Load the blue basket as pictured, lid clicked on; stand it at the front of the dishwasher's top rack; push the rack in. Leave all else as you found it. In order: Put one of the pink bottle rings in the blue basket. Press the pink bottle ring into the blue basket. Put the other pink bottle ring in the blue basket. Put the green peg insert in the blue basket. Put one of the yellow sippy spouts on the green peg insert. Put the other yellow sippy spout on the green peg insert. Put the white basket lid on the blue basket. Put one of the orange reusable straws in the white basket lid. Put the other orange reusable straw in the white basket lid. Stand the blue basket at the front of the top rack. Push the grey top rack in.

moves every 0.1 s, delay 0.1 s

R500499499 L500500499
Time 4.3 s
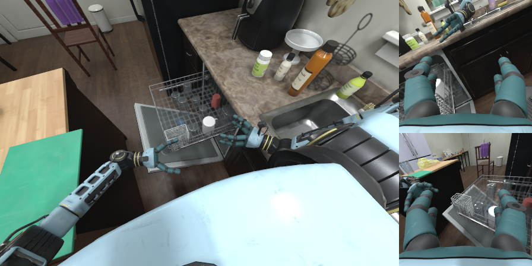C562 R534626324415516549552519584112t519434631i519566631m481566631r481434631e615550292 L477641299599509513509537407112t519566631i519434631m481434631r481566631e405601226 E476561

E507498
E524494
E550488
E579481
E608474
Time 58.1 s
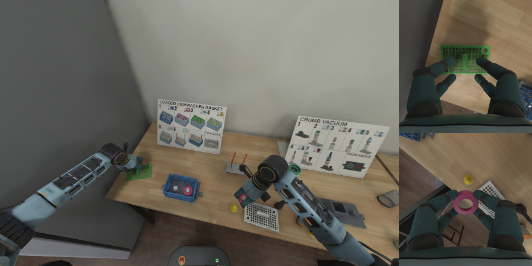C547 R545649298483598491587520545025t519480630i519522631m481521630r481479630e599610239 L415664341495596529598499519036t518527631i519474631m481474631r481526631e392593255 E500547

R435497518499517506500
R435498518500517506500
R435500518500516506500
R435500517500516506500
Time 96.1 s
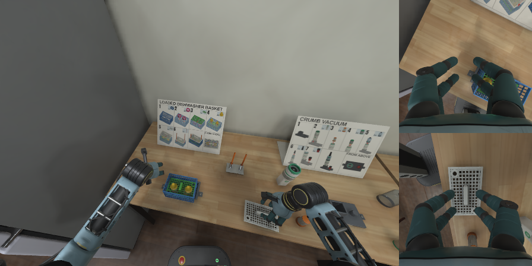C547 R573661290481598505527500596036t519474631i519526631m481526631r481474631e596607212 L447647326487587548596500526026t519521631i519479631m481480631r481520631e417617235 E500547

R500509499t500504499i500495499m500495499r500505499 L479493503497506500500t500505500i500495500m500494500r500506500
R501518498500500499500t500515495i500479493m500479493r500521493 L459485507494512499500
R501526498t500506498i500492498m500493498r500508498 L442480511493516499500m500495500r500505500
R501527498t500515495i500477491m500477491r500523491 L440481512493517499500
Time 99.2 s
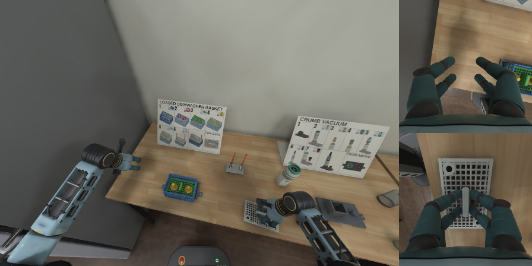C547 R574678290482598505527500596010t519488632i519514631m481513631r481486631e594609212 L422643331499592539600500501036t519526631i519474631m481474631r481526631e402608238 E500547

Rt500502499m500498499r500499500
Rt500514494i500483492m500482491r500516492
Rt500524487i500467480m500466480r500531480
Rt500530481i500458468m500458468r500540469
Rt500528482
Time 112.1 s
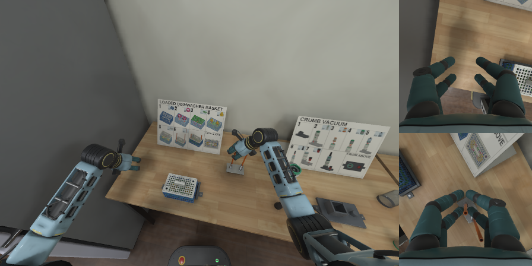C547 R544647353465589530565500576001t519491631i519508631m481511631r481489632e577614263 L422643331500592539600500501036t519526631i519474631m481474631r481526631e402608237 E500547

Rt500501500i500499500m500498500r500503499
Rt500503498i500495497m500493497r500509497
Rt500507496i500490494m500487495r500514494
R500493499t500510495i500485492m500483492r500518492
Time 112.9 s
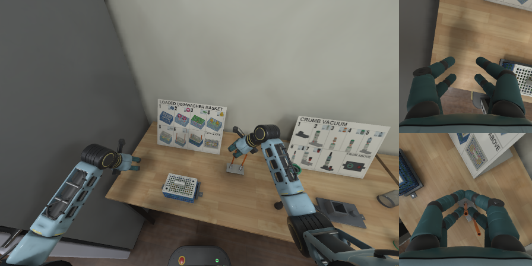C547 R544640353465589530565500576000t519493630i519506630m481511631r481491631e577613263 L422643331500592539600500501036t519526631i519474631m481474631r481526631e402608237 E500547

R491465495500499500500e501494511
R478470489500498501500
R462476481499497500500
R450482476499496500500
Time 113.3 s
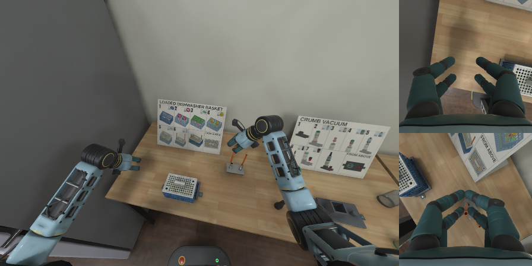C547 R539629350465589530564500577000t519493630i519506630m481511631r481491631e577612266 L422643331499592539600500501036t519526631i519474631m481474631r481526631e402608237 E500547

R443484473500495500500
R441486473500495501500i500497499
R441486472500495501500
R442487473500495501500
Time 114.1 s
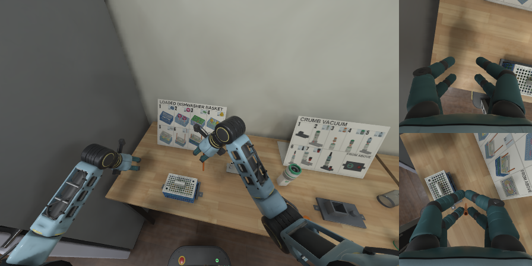C547 R500620333462589525555499584000t519492630i519506630m481511631r481491631e561613267 L423643331499592539600500501036t519526631i519474631m481474631r481526631e402608237 E500547

R441494472500495500500
R442495472500495500500
R442495471500495501500e474491506
R442497472500495501500e480489511
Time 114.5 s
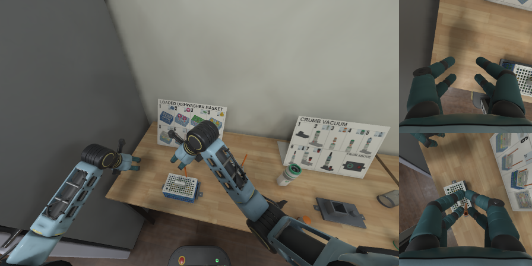C547 R480619323461589523550500587000t519492630i519506630m481511631r481491631e550612268 L423643331499592539600500501036t519526631i519474631m481474631r481526631e402608237 E500547

R443500472500495501500e486485517
R455508478500495501500e494487518
R473518486500496501500e503493512
R491522494e508500504
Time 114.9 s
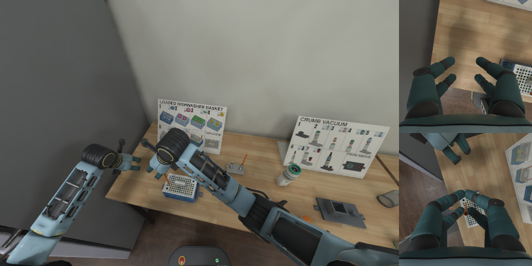C547 R462620315460589521545499589000t519492630i519506630m481511631r481491631e544607272 L423643331500592539600500501036t519526631i519474631m481474631r481526631e403608237 E500547

R500517498
R502510499
hold
hold
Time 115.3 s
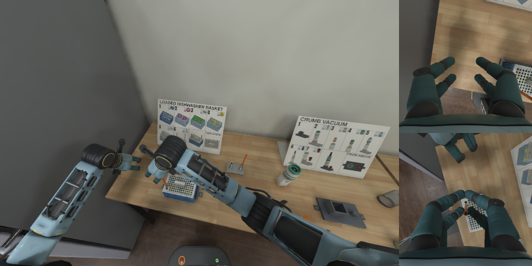C547 R460625314459589520544500590000t519492630i519506630m481511631r481491631e546608273 L423643331500592539600500501036t519526631i519474631m481474631r481526631e402608237 E500547

R501500499
hold
hold
hold
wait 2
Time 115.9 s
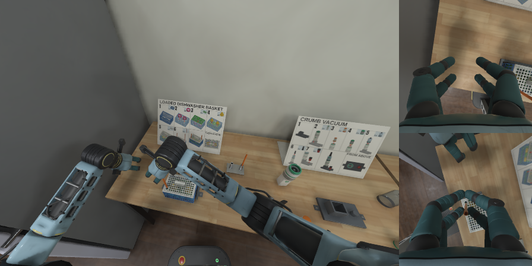C547 R460625314459589520544500590000t519492630i519506630m481511631r481491631e546608273 L423643331500592539600500501036t519526631i519474631m481474631r481526631e403608237 E500547

R502499499
hold
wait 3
R499503499
R498508500
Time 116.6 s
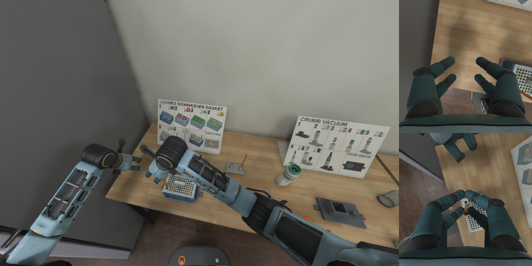C547 R461625314459589520544500590000t519492630i519506630m481511631r481491631e546608273 L423643331500592539600500501036t519526631i519474631m481474631r481526631e403608237 E500547

R497511500
R499513500
R500514499
R501517499
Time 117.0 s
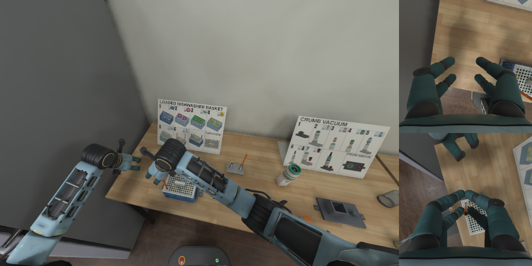C547 R460629314459589520544500590000t519492630i519506630m481511631r481491631e546608272 L423643331500592539600500501036t519526631i519474631m481474631r481526631e403608237 E500547

R501524499
R501530499
R501534499
R501534498
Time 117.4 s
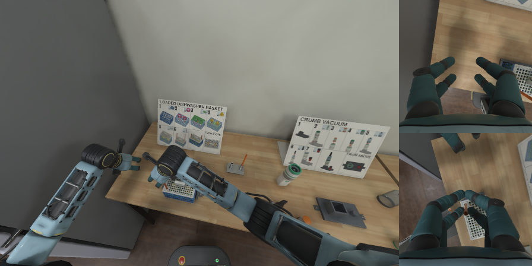C547 R459638314459589520544500590000t519492630i519506630m481511631r481491631e547610270 L423643331500592539600500501036t519526631i519474631m481474631r481526631e403608237 E500547

R502527499
R502519499
R502511499
R501505499
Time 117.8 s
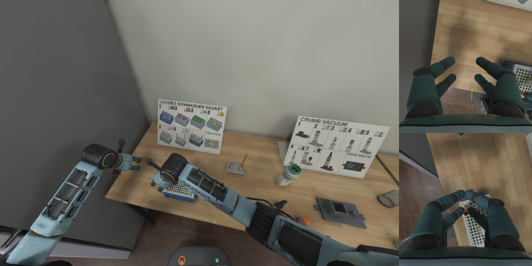C547 R460647314459589520544500590000t519492630i519506630m481511631r481491631e548612268 L423643331500592539600500501036t519526631i519474631m481474631r481526631e403608237 E500547

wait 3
Rm500495498
Rt500499500i500501499m500498499r500502499
Rt500493501i500508501m500504500r500495500
Rt500489501i500513501m500508500r500491500
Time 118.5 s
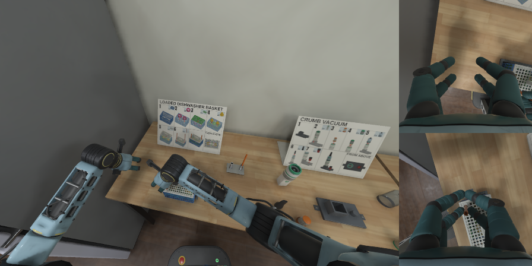C547 R460648314459589520544500590000t519492630i519506630m481511631r481490631e549612267 L423643331500592539600500501036t519526631i519474631m481474631r481526631e403608237 E500547

Rm500508500r500491500
hold
hold
Rm500501500
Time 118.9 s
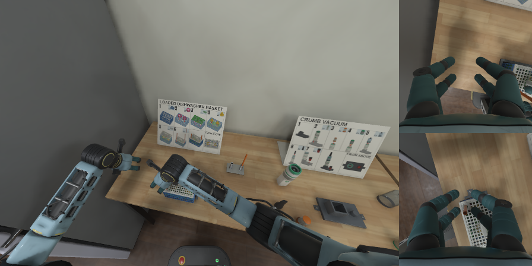C547 R460648314459589520544500590020t519481631i519518631m481519631r481482631e549612267 L423643331500592539600500501036t519526631i519474631m481474631r481526631e403608237 E500547

hold
hold
R501497499
R502483499
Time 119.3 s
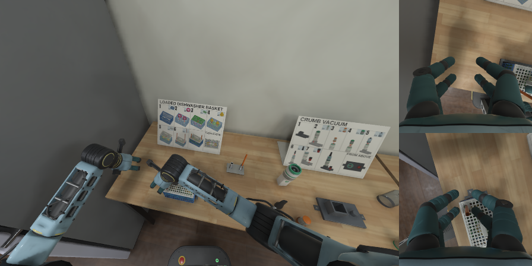C547 R460648314459589520544500590021t519481631i519519631m481519631r481481631e549612267 L423643331500592539600500501036t519526631i519474631m481474631r481526631e403608237 E500547

R507468501e503495509
R523466507500503500500e513497509
R541473514500506500500e526501506
R555483518500509500500e534504501
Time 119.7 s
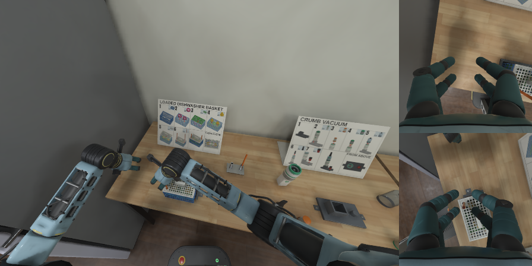C547 R464639316459589521545500589021t519481631i519519631m481519631r481481631e550611269 L423643331500592539600500501036t519526631i519474631m481474631r481526631e403608237 E500547

R562487520500510500500
R563490521500510500500
R563490521500509499500
R563491521500509499500
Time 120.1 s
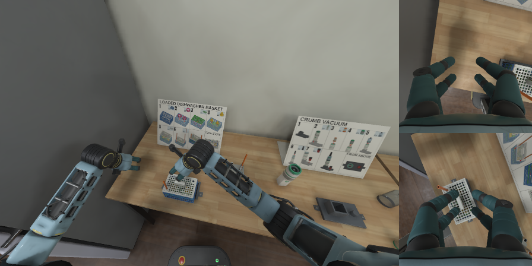C547 R483634323461588525555500584021t519481631i519519631m481519631r481481631e562613269 L423643331500592539600500501036t519526631i519474631m481474631r481526631e402608237 E500547

R563491521500510499500
R563493521499510499500
R564494522500510499500e535494495
R564496522500510499500
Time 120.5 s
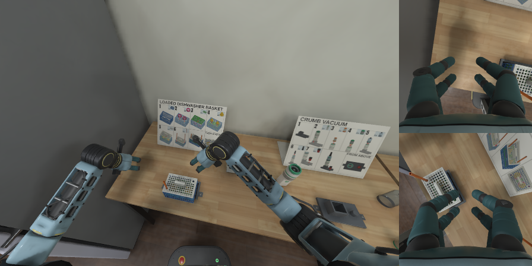C547 R504631331464589529564500577021t519481631i519519631m481519631r481481631e574612267 L423643331500592539600500501036t519526631i519474631m481474631r481526631e402608237 E500547

R564498522500510500500
R563499521500509500500
R563500521500509500500
R563500521500509499500
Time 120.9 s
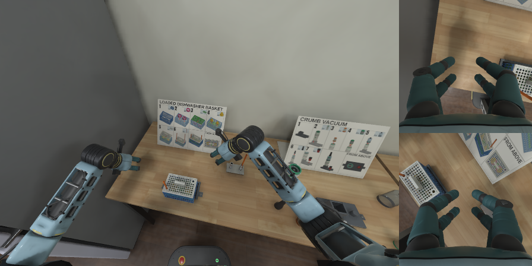C547 R525631339467589533572501570021t519481631i519519631m481519631r481481631e585610264 L422643331500592539600500501036t519526631i519474631m481474631r481526631e402608237 E500547

R563500521500510499500
R562500521500510499500
R559502520500510499500
R545508515
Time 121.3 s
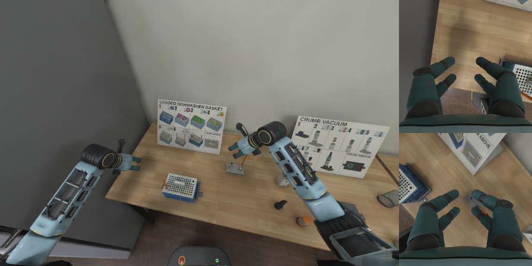C547 R546631346472589536579501561021t519481631i519519631m481519631r481481631e593607262 L422643331500592539600500501036t519526631i519474631m481474631r481526631e402608237 E500547

R528514508500504500500
R512515503
R504511500
R500505499501501499500
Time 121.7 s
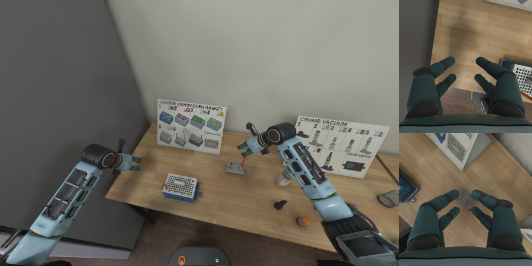C547 R556635350473589537582501557021t519481631i519519631m481519631r481481631e596606260 L422643331499592539600500501036t519526631i519474631m481474631r481526631e402608237 E500547

hold
hold
hold
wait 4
R499500499
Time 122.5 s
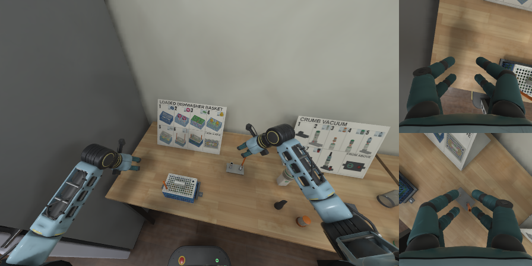C547 R556636350474589537582500557021t519481631i519519631m481519631r481481631e596607260 L422643331499592539600500501036t519526631i519474631m481474631r481526631e402608237 E500547

hold
hold
hold
R505506500t500499500i500501500m500501500r500499500
R510513502
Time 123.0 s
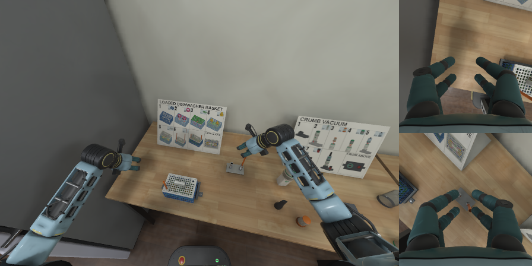C547 R555636350474589537582500557021t519481631i519519631m481519631r481481631e596607260 L422643331499592539600500501036t519526631i519474631m481474631r481526631e402608237 E500547

R510520501
R506521501
R502519499
R500515499
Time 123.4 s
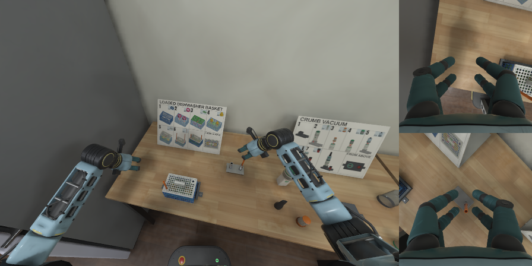C547 R558643351474589537582500557023t519480631i519520631m481520631r481480631e596607258 L422643331499592539600500501036t519526631i519474631m481474631r481526631e402608237 E500547

R500510499
R500506499
hold
hold
